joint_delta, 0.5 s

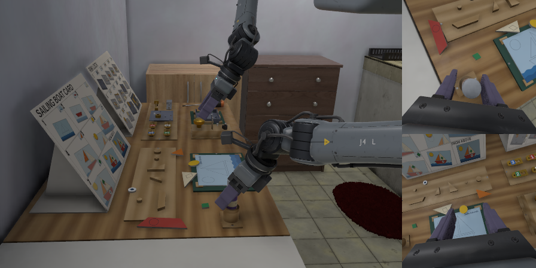R joints 63 69 -123 131 1 -62 -76, 339 -271 173, 54 -4 -84, -8 -100 0, 60. L joints -4 36 -59 110 4 -49 -151, 301 60 62, 43 -31 -85, -58 -81 0, 52. Torso joints 616. Base. Camera 423 813 508, -7 -93 -35, -100 6 2

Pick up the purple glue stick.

R500500500500501500500500 L501500494499514501490464 B500500500
